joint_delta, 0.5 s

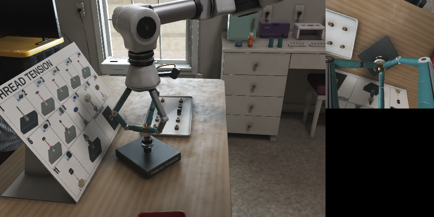R joints 71 25 -80 76 -108 87 141, 570 -42 73, 0 0 -100, 2 100 0, 18, tips 0 -16 166, 13 8 166, -10 12 166. Torso joints 471. Base. Camera 300 582 494, 30 -84 -45, -95 -32 -3

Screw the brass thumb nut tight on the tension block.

R501501497499503499465485t500502499i495499499m501496499 B500500500
